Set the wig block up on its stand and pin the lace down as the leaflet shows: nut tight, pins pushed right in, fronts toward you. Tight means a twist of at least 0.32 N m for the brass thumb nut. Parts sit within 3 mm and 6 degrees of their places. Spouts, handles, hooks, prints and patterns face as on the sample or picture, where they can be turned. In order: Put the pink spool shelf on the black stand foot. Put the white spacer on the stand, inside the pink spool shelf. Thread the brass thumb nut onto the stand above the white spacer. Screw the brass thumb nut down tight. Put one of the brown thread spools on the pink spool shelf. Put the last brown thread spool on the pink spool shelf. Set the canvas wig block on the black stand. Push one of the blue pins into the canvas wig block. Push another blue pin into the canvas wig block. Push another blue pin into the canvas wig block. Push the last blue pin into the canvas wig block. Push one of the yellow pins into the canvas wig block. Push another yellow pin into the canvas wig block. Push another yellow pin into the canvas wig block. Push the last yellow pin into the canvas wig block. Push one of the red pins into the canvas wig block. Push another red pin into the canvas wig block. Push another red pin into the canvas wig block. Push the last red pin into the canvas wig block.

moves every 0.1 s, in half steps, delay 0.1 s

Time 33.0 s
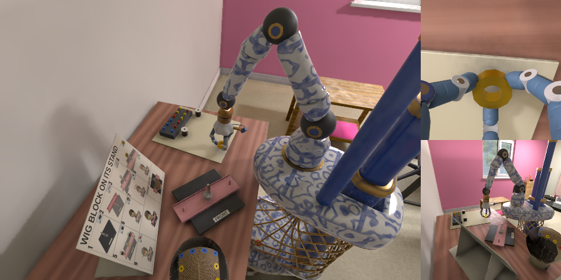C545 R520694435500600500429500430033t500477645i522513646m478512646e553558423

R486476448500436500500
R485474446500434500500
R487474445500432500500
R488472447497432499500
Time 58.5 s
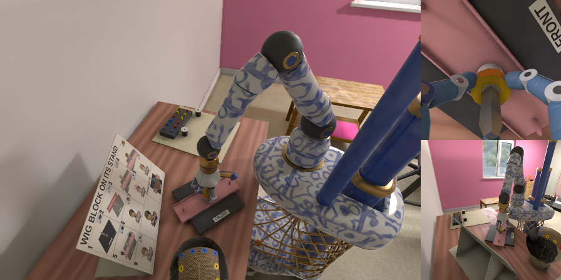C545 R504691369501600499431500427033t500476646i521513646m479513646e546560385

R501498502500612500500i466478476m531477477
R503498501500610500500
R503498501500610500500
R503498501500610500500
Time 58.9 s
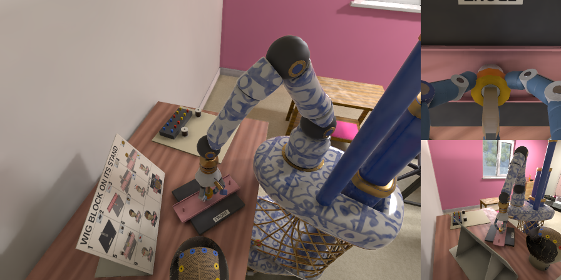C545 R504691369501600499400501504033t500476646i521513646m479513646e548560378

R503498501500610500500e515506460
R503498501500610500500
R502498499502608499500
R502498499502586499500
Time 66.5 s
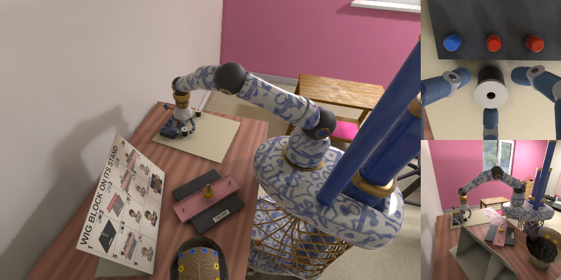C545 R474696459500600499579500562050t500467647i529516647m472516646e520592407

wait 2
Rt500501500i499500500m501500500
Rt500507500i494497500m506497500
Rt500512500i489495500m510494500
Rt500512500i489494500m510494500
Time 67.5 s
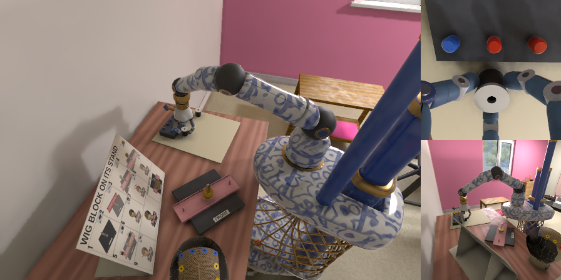C545 R474696459500600499579501562029t500478646i520511646m480511646e520591407

R500490500t500512495i485492493
R501480497
R502478485500498500500t500511496
R503480468500494500500
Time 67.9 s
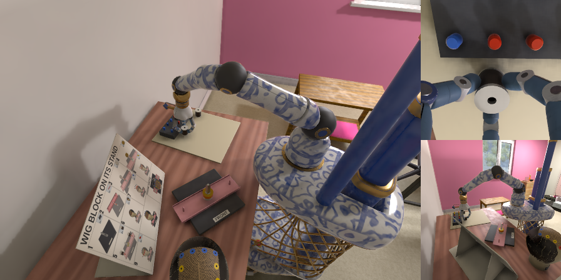C545 R474693458500600499578501562027t500479645i519511646m481511646e521589405

R503482443500492500500e509476455
R505484421499490498500
R506482404499486498500
R508480397500484500500
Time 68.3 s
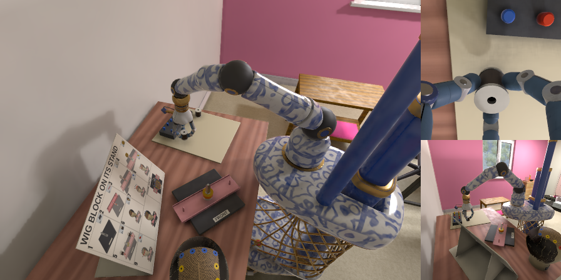C545 R475689442500600499573501568027t500479646i519511646m481511646e524582394

R509480393500484500500
R509482393499484498500
R508488391499484498500
R508492391499486498500
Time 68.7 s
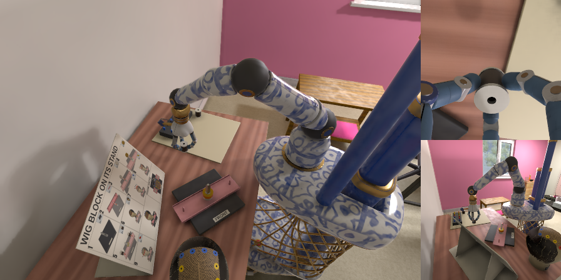C545 R477685421500600500565500576027t500479646i519511646m481511646e530576384

R506494391499486498500
R507494393500484500500e531490444
R508492391498484501500e533492446
R506492391497484499500
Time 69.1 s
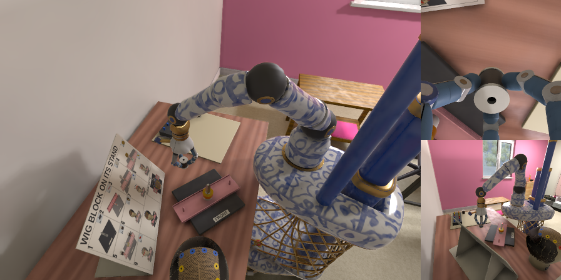C545 R479684394500600500555500584027t500479646i519511646m481511646e539572368

R506494391499484498500
R506494391500486500500
R506492391500486500500
R506494398498486501500
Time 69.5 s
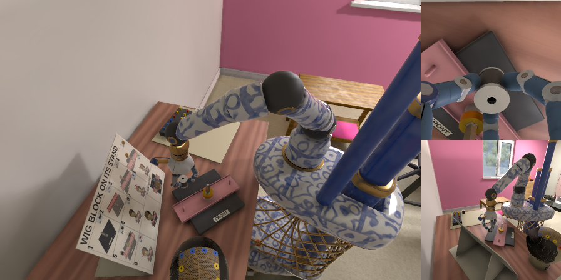C545 R481683373501600500546500589027t500479646i519511646m481511646e544572360

R505496413498488501500
R504498432500490500500
R504504457499492498500t500511495i485493493m515490493
R502510479
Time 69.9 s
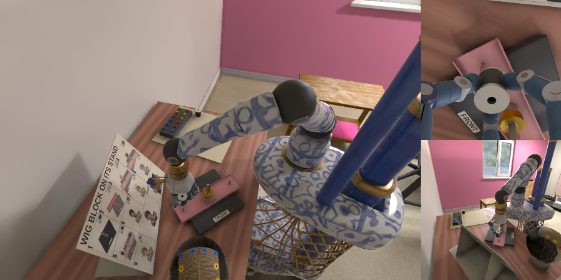C545 R482682355501600500538500593027t500479646i519511646m481511646e549573353

hold
hold
R500500500
hold
hold
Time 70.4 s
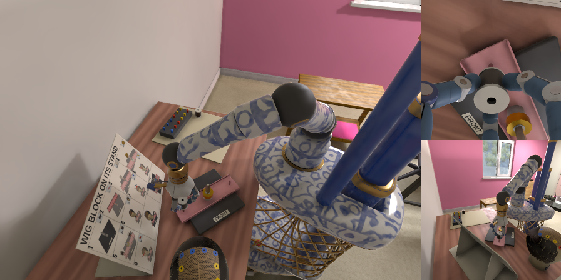C545 R482683354501600500537500593027t500479646i519511646m480511646e548574352

hold
R498506501
R498514501498500501500
R500520500
R500522500
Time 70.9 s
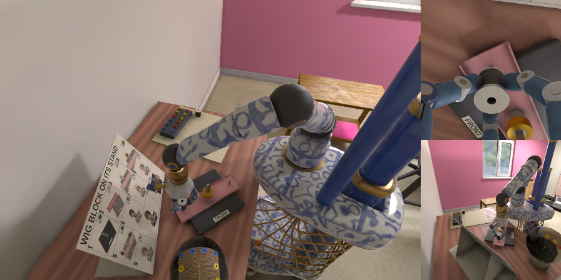C545 R482686354501600499537501593027t500479646i519511646m480511646e547575352

R499528498
R499530498
R502524499
R500516500
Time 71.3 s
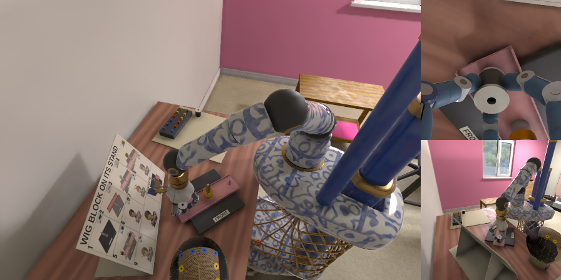C545 R482692353501600499537501593027t500479646i519511646m480511646e545578352

R500508500
hold
Rm516491492
hold
Rt500508496i489494495m512493494
Rt500503499i496498499m504498499
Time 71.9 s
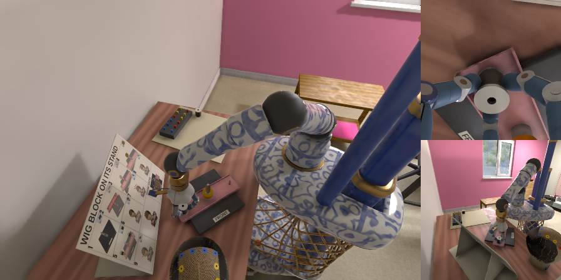C545 R482693353501600499537501593028t500479646i519511646m480511646e544579351

Rt500499500i501500500m499500500
Rt500499500i501501500
Rt500498500i501501500m499501500
Rt500498500i502501500m498501500
Rt500493500i505503500m495503500
Rt500491500i508504500m493504500
R501498502i506503500
R501490502m497502500
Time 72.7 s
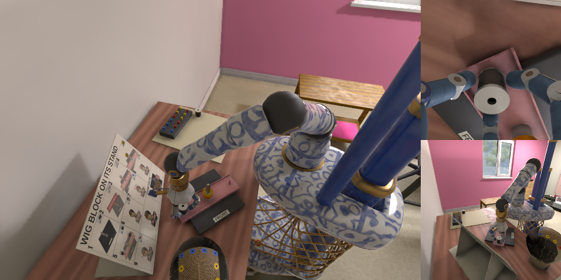C545 R482693353501600499537501593044t500470646i526515646m473515646e544579351

R501480502
R499468504
R498462513
R496464535499502498500
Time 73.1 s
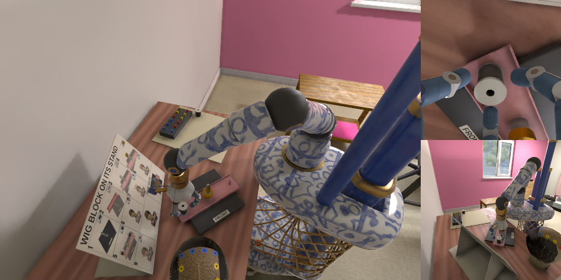C545 R482689354501600499537501593048t500468646i528516646m472516646e546577352

R493466559
R493466580500502500500e497480530
R495464594500504500500
R497466599
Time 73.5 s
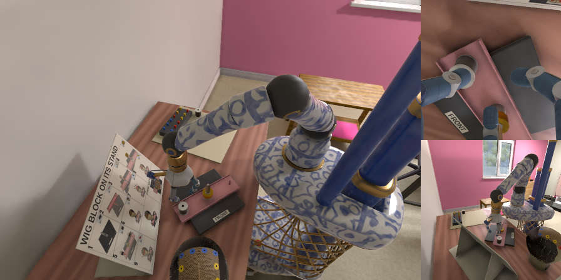C545 R480681366501600498538501592049t500468646i528516646m472516646e546572358

R499472605502504499500
R502476608502504499500
R504480608502504499500
R506486607500504500500
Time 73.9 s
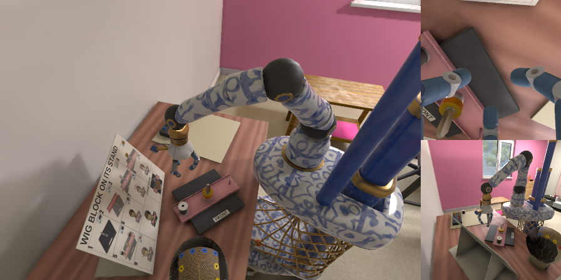C545 R480674391501600498541501591049t500468646i528516646m472516646e543567371

R508490606500504500500
R508492606
R508496608503504501500
R510500608e478508543
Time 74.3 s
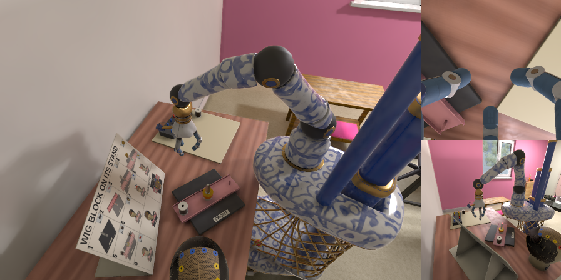C545 R481672412501600498543501590049t500468646i528516646m472516646e541566379

R513504609502504499500
R512508607500504500500
R512510607500504500500
R514512607503504501500
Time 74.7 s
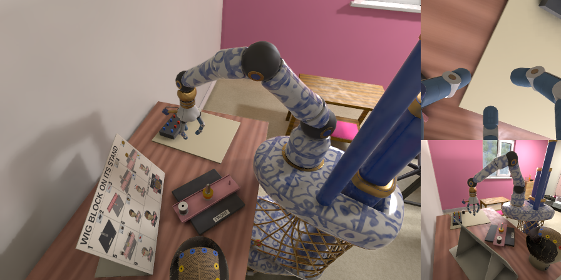C545 R483673435501600498546501589049t500468646i528516646m472516646e535568391

R513514605503504501500
R514516607
R512518607500504500500
R512520605
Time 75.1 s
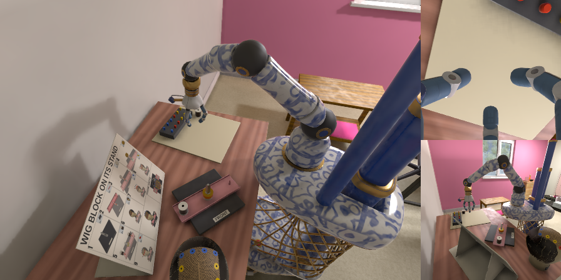C545 R486676459500600499548501588049t500468646i528516646m472516646e531574405

R512522605503504501500
R511524603503504501500
R510524600501504502500e492552567
R508524587
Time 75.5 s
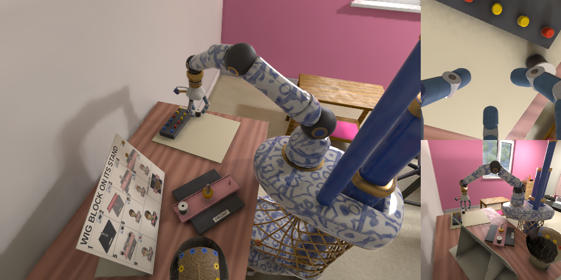C545 R489682485500600499551501586049t500468646i528516646m472516646e527586425

R505520570503502501500
R503516543503502501500
R502514520
R500508506
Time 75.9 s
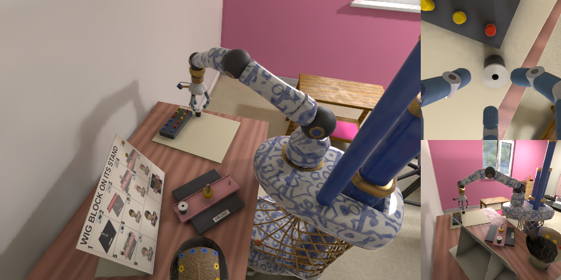C545 R490686497500600499552501585049t500468646i528516646m472516646e527592433

hold
hold
hold
hold
R500500500
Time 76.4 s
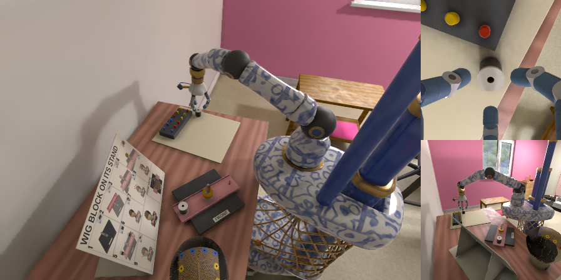C545 R490687498499600499553501585049t500468646i528516646m472516646e527593433

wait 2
R499508498
R499518498
R500530500
R501534502
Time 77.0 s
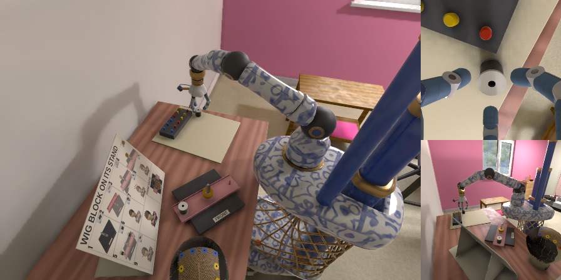C545 R490691498500600499553501585049t500468646i528516646m472516646e526595434

R500530500
R500522500
R500512500
hold
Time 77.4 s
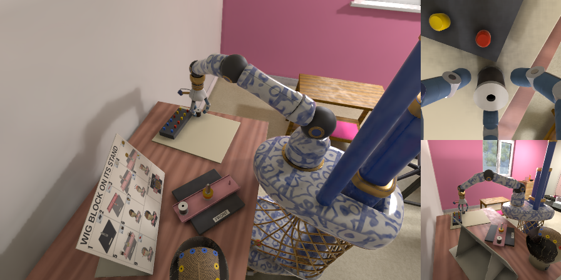C545 R490696498500600499553501585049t500468646i528516646m472516646e526598435

hold
hold
Rt500504500i496498500m504498500
Rt500510500i491495500m509495500
Rt500510500i491495500m510495500
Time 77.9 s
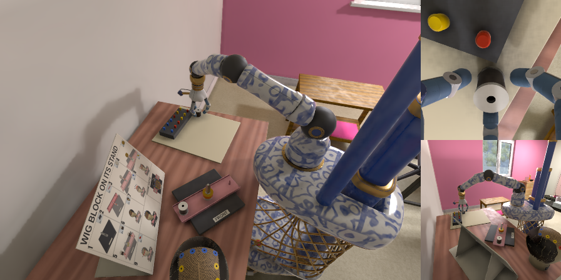C545 R490696498499600499553501585045t500470646i526515646m473515646e526598435

Rm507496500
Rt500503499i496497498m505497498
Rt500507497i490494495m510494495
Rt500511495i484491492m515491492
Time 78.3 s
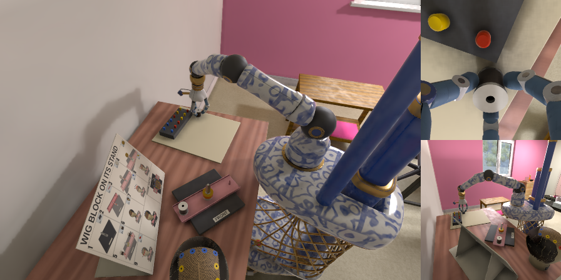C545 R490696498499600499553501585030t500477646i520511646m480511646e526598435

R500498500i485492493
R500488500t500511495
R501480497
R505478484i487492494
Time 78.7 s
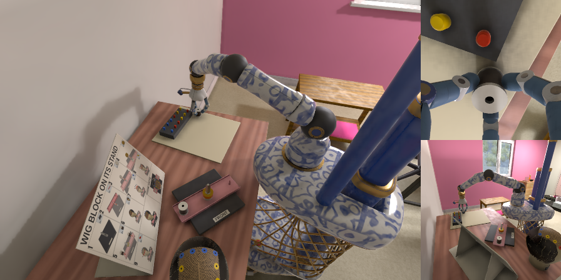C545 R490694498499600499553501585028t500478645i519511645m481511646e526596434

R509480468500498500500
R516482445
R525482423500496500500
R529480405
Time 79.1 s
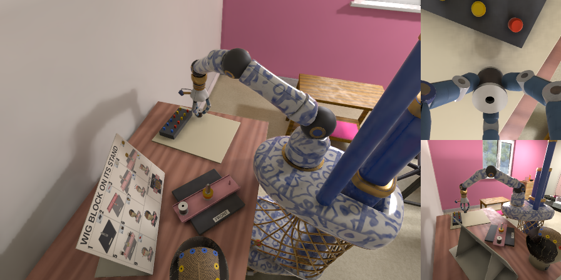C545 R492691489499600500552501586028t500478645i519511645m481511646e527590428

R531478398499496498500
R535478395499494498500e523440424
R535478395
R533476396497496499500
